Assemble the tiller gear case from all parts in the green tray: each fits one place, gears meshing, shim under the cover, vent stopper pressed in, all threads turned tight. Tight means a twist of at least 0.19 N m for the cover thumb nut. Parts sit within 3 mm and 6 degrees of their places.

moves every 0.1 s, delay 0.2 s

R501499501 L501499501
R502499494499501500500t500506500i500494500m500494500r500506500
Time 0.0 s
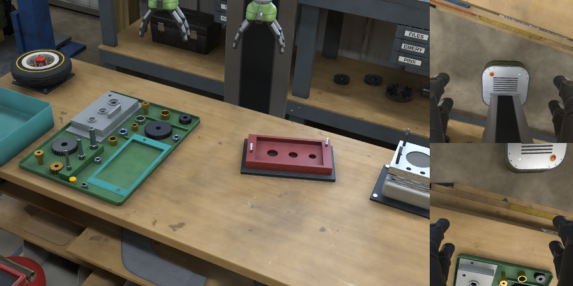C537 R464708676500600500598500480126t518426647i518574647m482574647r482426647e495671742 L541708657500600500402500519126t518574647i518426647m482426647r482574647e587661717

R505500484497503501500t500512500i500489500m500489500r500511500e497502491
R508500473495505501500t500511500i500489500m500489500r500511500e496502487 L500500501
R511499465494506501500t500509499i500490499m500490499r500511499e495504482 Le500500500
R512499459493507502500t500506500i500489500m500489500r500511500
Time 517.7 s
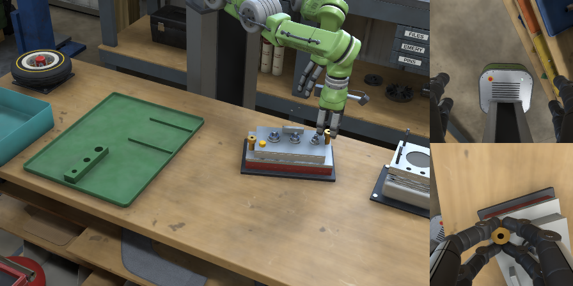C537 R584727566500600500459500409001t519492647i518509647m482508647r482493647e537668627 L593736644500600500416500446126t518574647i518426647m482426647r482574647e584691718

R500500503501563500500t499531479i500458467m500460468r500540467
R500499504500563500500t500526482i500463470
R500499504500563500500m500461470r500539469
R501499503500563500500r500537471
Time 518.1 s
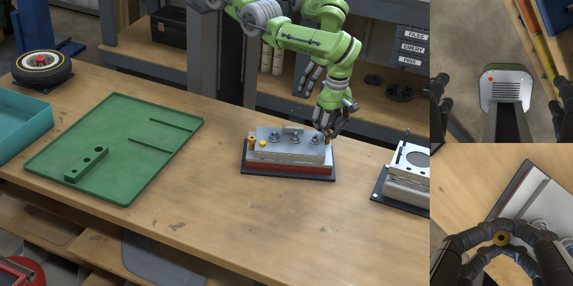C537 R584727566500600500408500462000t519496644i518503644m482505645r482496645e537671627 L593736643500600500416500446126t518574647i518426647m482426647r482574647e584691718

R502499503500563500500
R502499502500562500500
R502499501500562499500
R502499501500563499500r500538470
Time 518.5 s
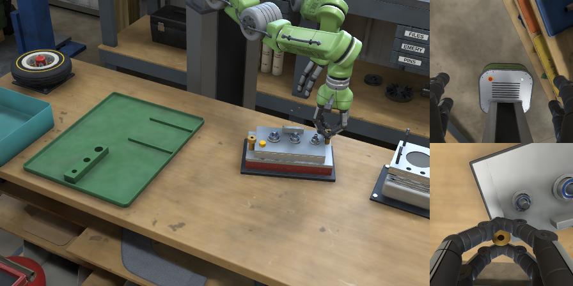C537 R585727566500600500412500548000t519497644i518502644m482504644r482497644e538673627 L592736644500600500416500446126t518574647i518426647m482426647r482574647e584691718

R502499500500563500500
R502498500501563500500
R502498499500563500500
R501498499500563500500
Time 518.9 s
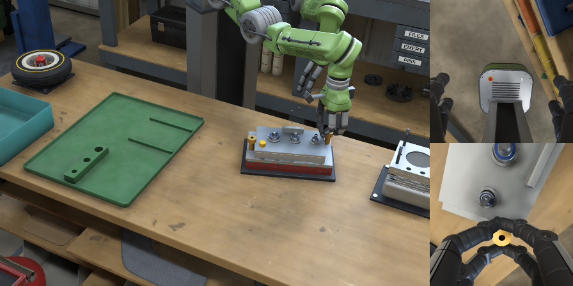C537 R585727565500600500482500598000t520496645i518503644m482505645r482496645e538676626 L592736644500600500416500446126t518574647i518426647m482426647r482574647e584691718

R501498499500562499500
R501498499500562499500t499528481
R501498498500563500500
R500498498500563500500
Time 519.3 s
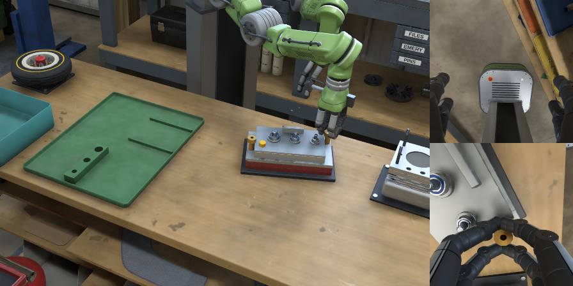C537 R584727565500600500565500576000t520496644i518502644m482505645r482496645e538677625 L592736644500600500416500446126t518574647i518426647m482426647r482574647e584691718

R499498497499563500500
R498498497499563500500r500539469
R497498498499563500500
R497498498500563500500
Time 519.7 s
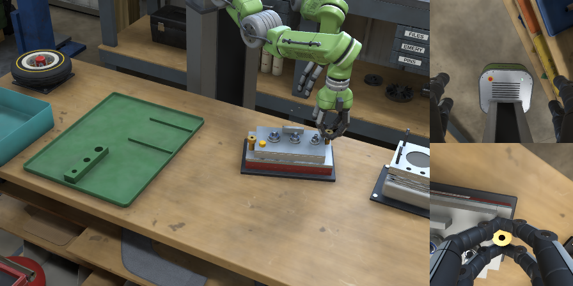C537 R584727565500600500600500497000t520496645i518502644m482505645r482496645e538679625 L593736644500600500416500446126t518574647i518426647m482426647r482574647e584691718

R496498499500563500500
R496498500500563500500
R496498500499559500500i500465472r500538470
R498498500499538500500t499519488i500474482m500471480r500529480
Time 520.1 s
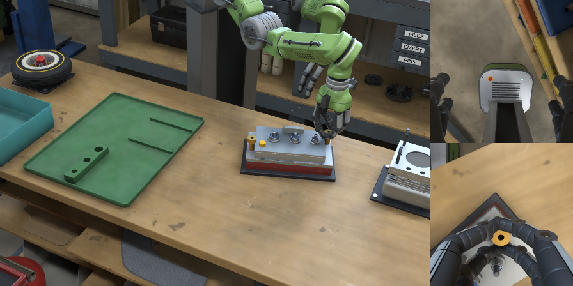C537 R584727565500600501569500428000t520496645i518501643m482505645r482496645e538680625 L593736644500600500416500446126t518574647i518426647m482426647r482574647e584691718

R499497500t499503497i500496497m500492495r500507495
Rt499491501i500512503m500509501r500490501
R498498500500501500500t499491501i500514503m500510502r500488502
Rt499489503i500515504m500509502r500490502
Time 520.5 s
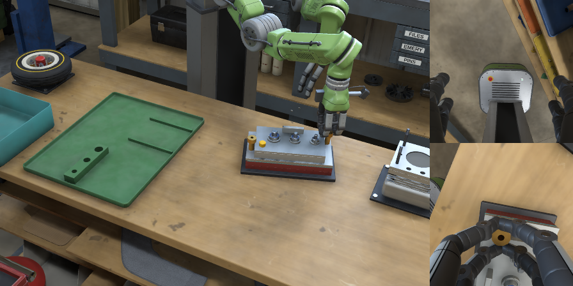C537 R584727565500600500510500401000t520493646i518502644m482506645r482496645e538681625 L593736644500600500416500446126t518574647i518426647m482426647r482574647e584691718

Rt499495501i500512502
R500499501500496499500t500499500i500504500
R501498501500475500500
R500497501500453500500i500499500
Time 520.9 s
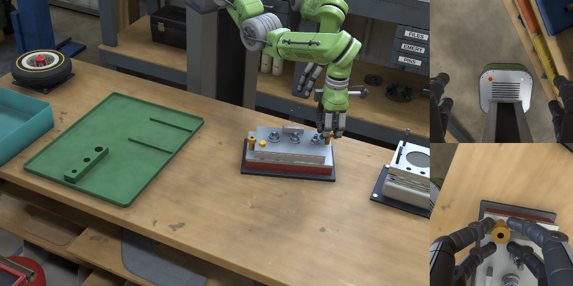C537 R584727565500600500509500400016t518484647i518516647m482515647r482485647e538681625 L593736644500600500416500446126t518574647i518426647m482426647r482574647e584691718

R500497501500441500500i500499500
R500499501500439500500
R500499501500438500500
R499499502500438500500
